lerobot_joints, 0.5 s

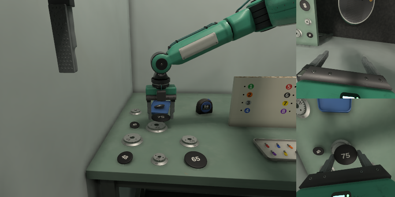R joints 15 90 -40 99 84 -66 -88, 425 -616 53, -1 -2 -100, -99 -16 1, 74. L joints 97 8 -82 96 98 -98 89, 494 -84 323, 0 0 -100, 0 100 0, 110. Torso joints 667. Camera 361 69 352, 16 -94 -31, -99 -16 -2
{"right_j1.pos": 15.1, "right_j2.pos": 89.8, "right_j3.pos": -39.7, "right_j4.pos": 99.3, "right_j5.pos": 84.3, "right_j6.pos": -66.2, "right_j7.pos": -88.3, "right_grip.pos": 67, "left_j1.pos": 97.2, "left_j2.pos": 7.8, "left_j3.pos": -82.2, "left_j4.pos": 96.0, "left_j5.pos": 98.0, "left_j6.pos": -97.9, "left_j7.pos": 89.3, "left_grip.pos": 100, "t1.pos": 667.0}

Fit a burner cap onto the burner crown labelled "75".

{"right_j1.pos": 16.0, "right_j2.pos": 86.6, "right_j3.pos": -38.8, "right_j4.pos": 97.2, "right_j5.pos": 83.1, "right_j6.pos": -67.8, "right_j7.pos": -93.0, "right_grip.pos": 60, "left_j1.pos": 97.2, "left_j2.pos": 7.8, "left_j3.pos": -82.2, "left_j4.pos": 96.0, "left_j5.pos": 98.0, "left_j6.pos": -97.9, "left_j7.pos": 89.3, "left_grip.pos": 100, "t1.pos": 667.1}
